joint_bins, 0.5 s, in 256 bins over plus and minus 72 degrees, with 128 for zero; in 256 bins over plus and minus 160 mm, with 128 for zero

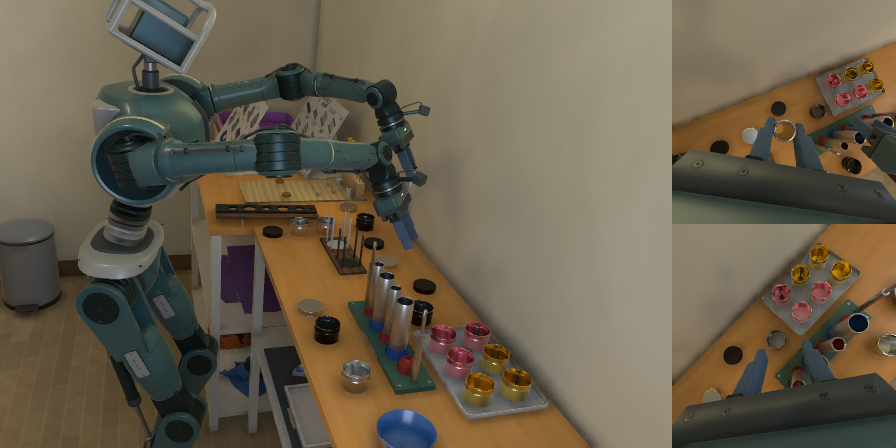R joints 106 22 -114 76 -101 68 -102, 642 -153 231, 47 -17 -86, -34 -94 0, 48. L joints 106 14 -97 60 91 -68 27, 664 47 325, 47 -17 -87, -36 -93 -1, 27. Torso joints 439. Base. Camera 370 -1407 830, 7 91 -41, 100 -4 9

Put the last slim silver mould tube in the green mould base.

128 128 128 128 128 128 128 111 128 129 128 129 128 128 128 0 128 130 114 121
